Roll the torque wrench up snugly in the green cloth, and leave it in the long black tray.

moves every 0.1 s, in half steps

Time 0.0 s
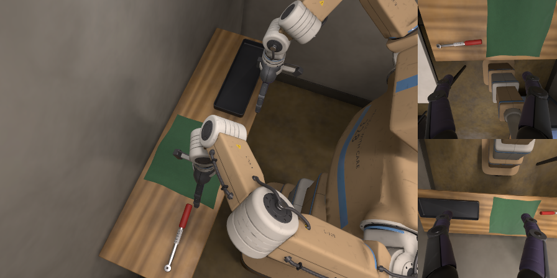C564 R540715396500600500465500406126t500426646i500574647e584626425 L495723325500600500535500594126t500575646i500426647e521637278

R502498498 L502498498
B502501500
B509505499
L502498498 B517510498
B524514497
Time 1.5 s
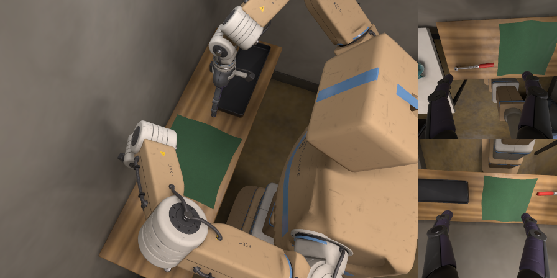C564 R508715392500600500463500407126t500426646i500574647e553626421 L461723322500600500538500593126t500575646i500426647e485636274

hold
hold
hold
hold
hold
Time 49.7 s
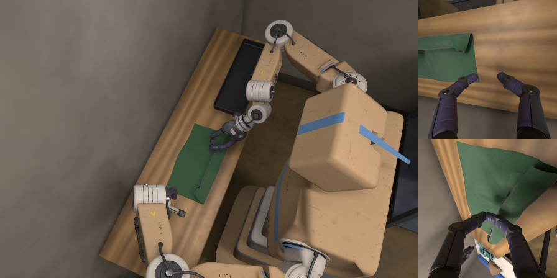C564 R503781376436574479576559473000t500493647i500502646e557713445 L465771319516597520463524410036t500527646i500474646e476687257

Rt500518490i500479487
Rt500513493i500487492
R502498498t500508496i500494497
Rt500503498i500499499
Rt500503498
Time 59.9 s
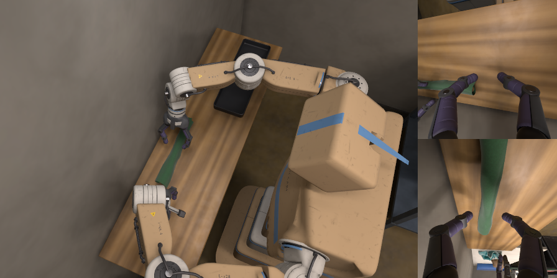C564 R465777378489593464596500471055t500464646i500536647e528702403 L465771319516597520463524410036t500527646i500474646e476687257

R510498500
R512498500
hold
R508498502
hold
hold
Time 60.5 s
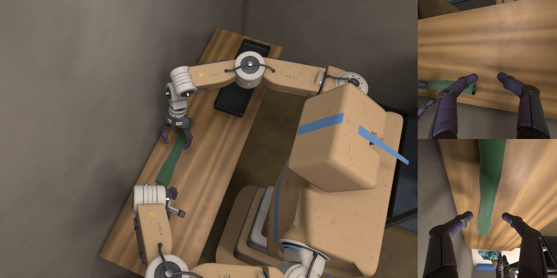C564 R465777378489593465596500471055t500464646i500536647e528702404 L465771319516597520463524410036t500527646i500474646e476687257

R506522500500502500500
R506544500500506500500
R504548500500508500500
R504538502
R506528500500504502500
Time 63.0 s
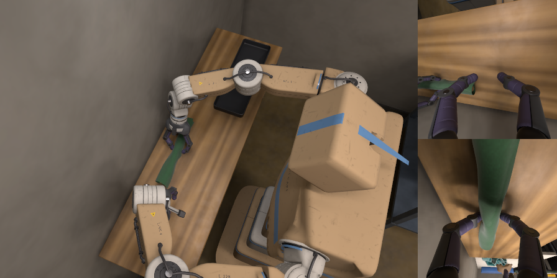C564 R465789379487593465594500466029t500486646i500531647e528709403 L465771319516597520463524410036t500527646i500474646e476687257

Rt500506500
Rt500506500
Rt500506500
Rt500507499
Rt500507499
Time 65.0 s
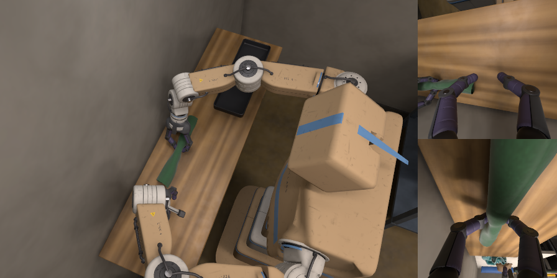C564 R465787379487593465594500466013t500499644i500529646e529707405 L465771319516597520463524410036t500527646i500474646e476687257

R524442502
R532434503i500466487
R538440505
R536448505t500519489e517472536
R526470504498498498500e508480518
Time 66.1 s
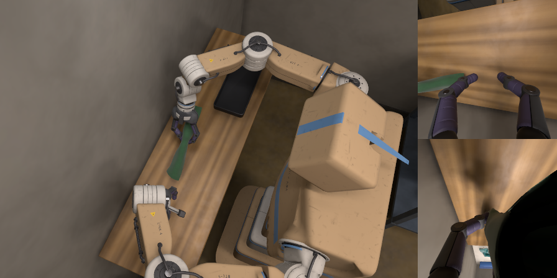C564 R472770380487593465594500467010t500499644i500526646e534698419 L465771319516597520463524410036t500527646i500474646e476686257

R502496498
hold
hold
hold
R508520510
R512546520
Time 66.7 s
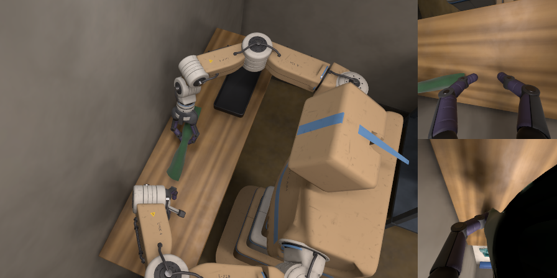C564 R472772380487593465594500467010t500500644i500526646e534699419 L465771319516597520463524410036t500527646i500474646e476686257

R514556522
R514554518
R514546512
R512538506
R510526500
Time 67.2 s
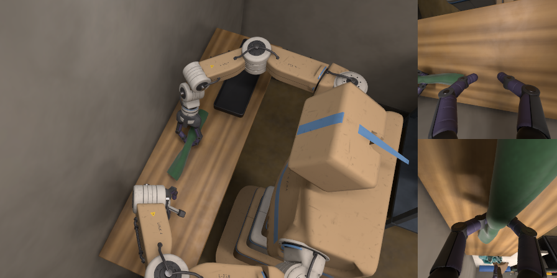C564 R475787384487593464594500467008t500501643i500526646e536708422 L465771319516597520463524410036t500527646i500474646e476686257

R508516498t500517490i500468487
R506506498t500506495i500478492
R506500500t500484502i500495499
Rt500469503i500507501
Rt500472502i500511502
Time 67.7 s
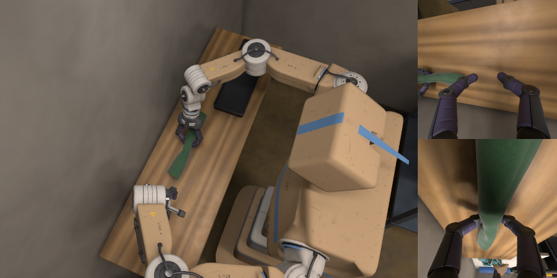C564 R476790384487593465594500467013t500492645i500521645e536710422 L465771319516597520463524410036t500527646i500474646e476686257

Rt500475500i500513502
Rt500491500i500506501
Rt500498500i500501500
Rt500503500
hold
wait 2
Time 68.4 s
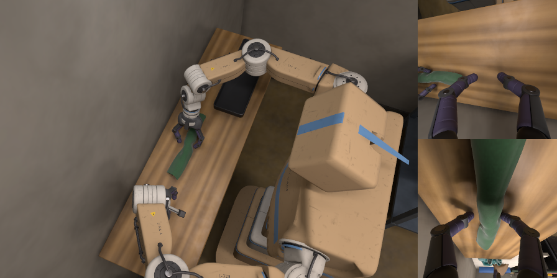C564 R476789384487593465594500467049t500467646i500532647e536709422 L465771319516597520463524410036t500527646i500474646e476686257

hold
hold
R502496500
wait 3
R502496488500502500500t500499500i500502500
R500496478500504500500
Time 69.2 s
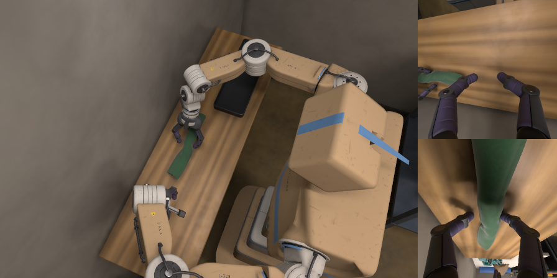C564 R475789384487593465594500466049t500467646i500532647e535709422 L465771319516597520463524410036t500527646i500474646e476686257

R502498480
R502500492t500499500
hold
hold
hold
Rt500505500i500495500
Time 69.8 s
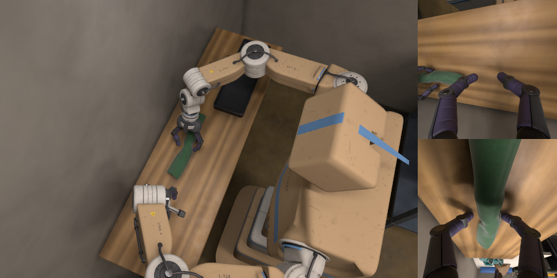C564 R475789381487593465594500465052t500466646i500534647e535710421 L465771319516597520463524410036t500527646i500474646e476686257

hold
Rt500505500i500495500
Rt500505500i500495500
Rt500505500i500495500
Rt500505500i500495500
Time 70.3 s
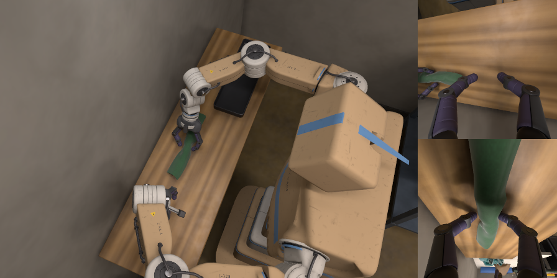C564 R475789381487593465594500465039t500472646i500528647e535710421 L465771319516597520463524410036t500527646i500474646e476686257

Rt500505500i500495500
Rt500505500i500495500
Rt500505500i500495500
Rt500505500i500495500
Rt500505500i500495500
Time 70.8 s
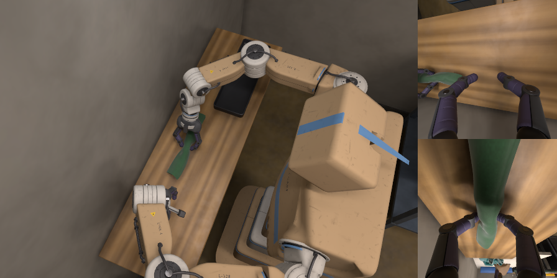C564 R475789381487593465594500465023t500481646i500521647e535710421 L465771319516597520463524410036t500527646i500474646e476686257

Rt500505500i500494500
R504498500t500505500i500494500
Rt500505500i500493499
Rt500502499i500497499
Rt500511496i500483494
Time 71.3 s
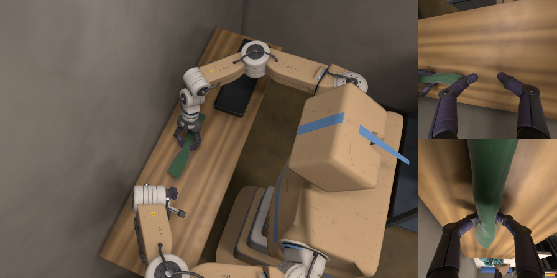C564 R475789381487593465594500465019t500483647i500519648e535710421 L465771319516597520463524410036t500527646i500474646e476686257

Rt500520490i500471486
Rt500526486i500462479
Rt500526487
Ri500463480
hold
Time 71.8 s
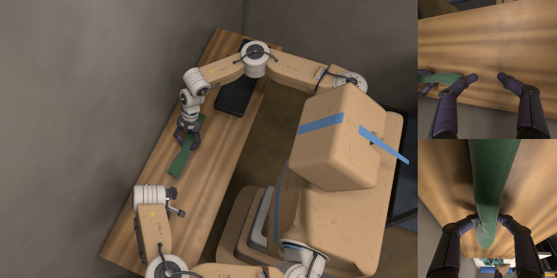C564 R475789381487593465594500465017t500485646i500518647e535710421 L465771319516597520463524410036t500527646i500474646e476686257

hold
hold
R504484498
R504468500
R506446500i500466481
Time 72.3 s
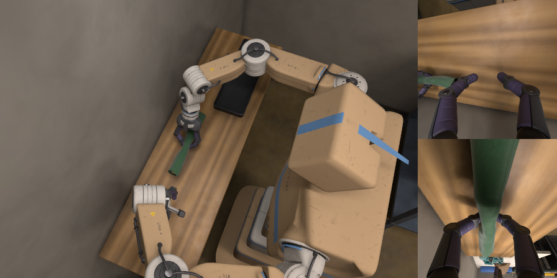C564 R475786381487593465594500465011t500488645i500516646e535708421 L465771319516597520463524410036t500527646i500474646e476686257

R512436502
R522428506
R530434507t500521489
R524456506
hold
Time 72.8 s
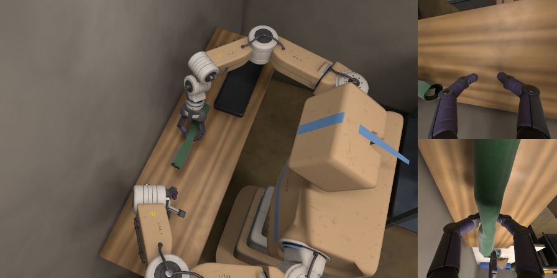C564 R480772383486593465594501465011t500488645i500516646e539701427 L465771319516597520463524410036t500527646i500474646e476686257

hold
hold
hold
hold
hold
R523486530
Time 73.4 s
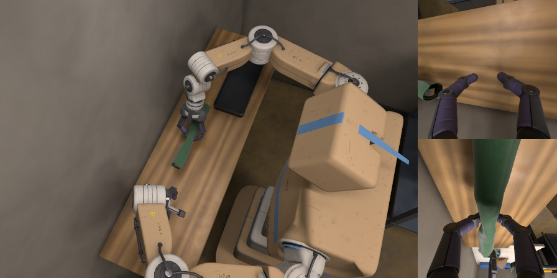C564 R480772383487593465594500465011t500488645i500516646e539700427 L465771319516597520463524410036t500527646i500474646e476686257

R539478559502500500500e535478545
R551478581e551474557
R555486585e553488551
R558494587502500498500e553494547
R556494589e557480545
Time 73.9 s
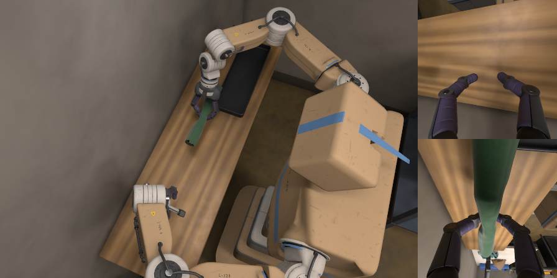C564 R493769405487593466594501465011t500488645i500516646e553697442 L465771319516597520463524410036t500527646i500474646e476686257

R558498587e555482535
R555494585
R555496583502500498500
R553496585e544488521
R553494585e542484517
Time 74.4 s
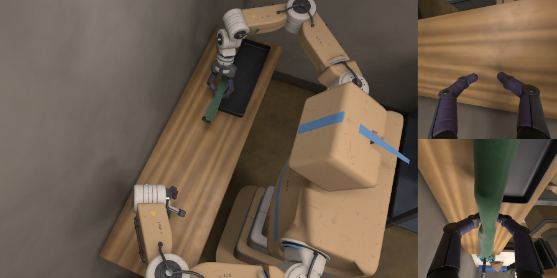C564 R507769429487593467594500465011t500488645i500516646e569694452 L465771319516597520463524410036t500527646i500474646e476686257

R553494585502500498500e536488513
R555496585504500498500e530492509
R556494587e528488508
R555494585e522482504
R553494583504500498500
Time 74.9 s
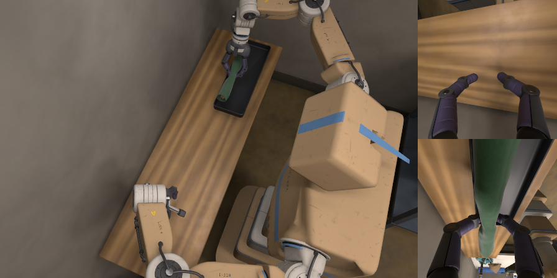C564 R521769453488594468594500465011t500488645i500516646e580690455 L465771319516597520463524410036t500527646i500474646e476686257

R547494573
R537494555
R521494530
R508494508
hold
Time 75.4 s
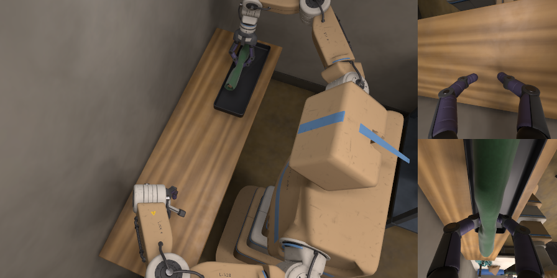C564 R528769464488594469594500465011t500488645i500516646e581690455 L465771319516597520463524410036t500527646i500474646e476686257

R502494496502500500500
hold
hold
hold
hold
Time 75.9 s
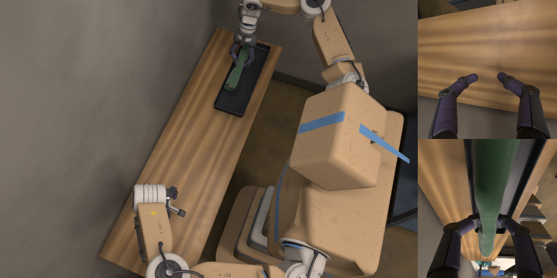C564 R528769464488594469594500465011t500488645i500516646e581689455 L465771319516597519463524410036t500527646i500474646e476686257

R500496494
R500496492
hold
hold
hold
hold
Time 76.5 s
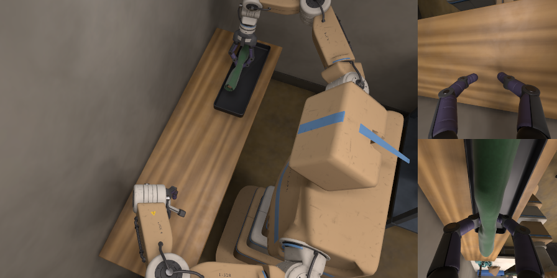C564 R527769463488594469594500465011t500488645i500516646e581690455 L465771319516597520463524410036t500527646i500474646e476686257

R498530498500498500500
R498564500500494500500
R504564498
R512542494
R520528492
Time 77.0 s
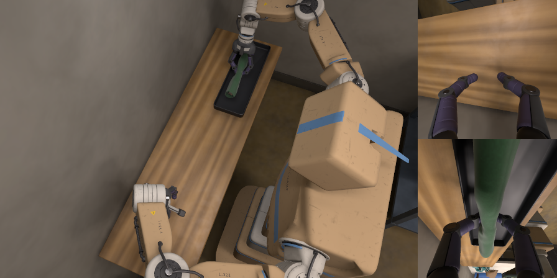C564 R528783463489594469595500467011t500488645i500516646e579696456 L465771319516597519463524410036t500527646i500474646e476686257

R522522490
R522520490
R520516490
R514508492
R510504496i500466482
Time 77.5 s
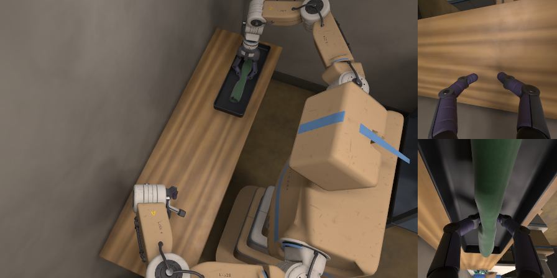C564 R533788462489594469594500467011t500488645i500516646e585699457 L465771319516597520463524410036t500527646i500474646e476686257

R504500496t500512493i500476488
Rt500495499i500497497
Rt500483501i500513500
Rt500483501i500516501
Rt500484501i500517501
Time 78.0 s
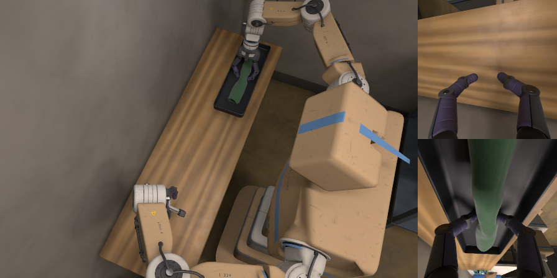C564 R533789461489594469594500467033t500474646i500524646e585699457 L465771319516597520463524410036t500527646i500474646e476686257

Rt500489500i500508500
Rt500497500i500502500
Rt500502500
Rt500504500
Rt500503500
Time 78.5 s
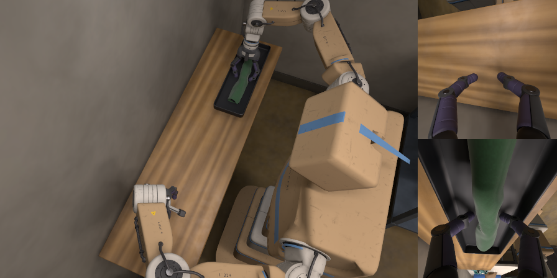C564 R533788461489594469594500467046t500468646i500531646e585699457 L465771319516597520463524410036t500527646i500474646e476686257

Ri500499501
hold
R502492498
R502466502
R504434504
R506412508
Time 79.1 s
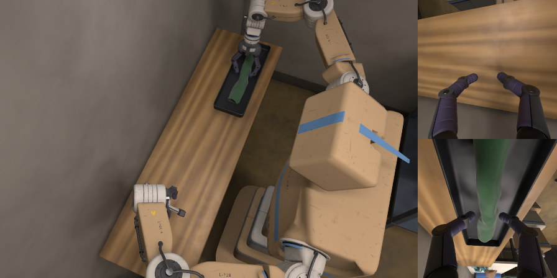C564 R533780463489594469594501467044t500469646i500530647e586696457 L465771319516597519463524410036t500527646i500474646e476686257

R508408510
R508416512i500500499
R508432510e482460488
R504462504
R502484498
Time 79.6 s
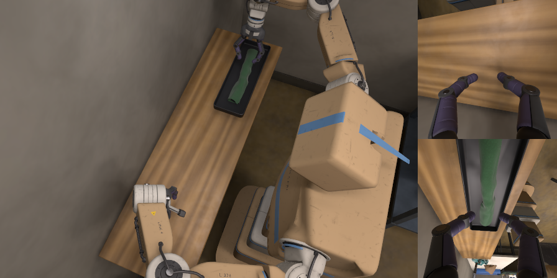C564 R534764466489594469594501467044t500469646i500530646e586687456 L465771319516597520463524410036t500527646i500474646e476687257

hold
R502496496
hold
hold
hold
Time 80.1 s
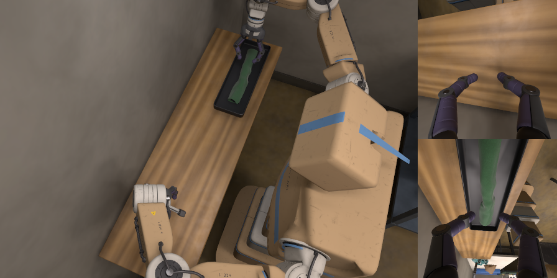C564 R534763466489594469594500467044t500469646i500530646e586687456 L465771319516597520463524410036t500527646i500474646e476687257

hold
hold
hold
hold
hold
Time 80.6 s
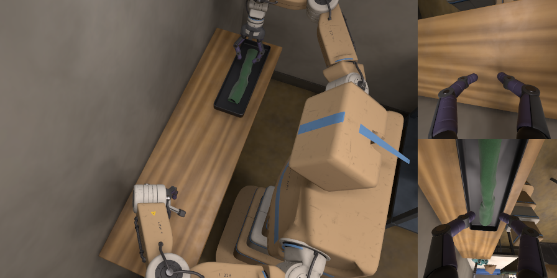C564 R534763466489594469594500467044t500469646i500530646e586687456 L465771319516597520463524410036t500527646i500474646e476687257

done
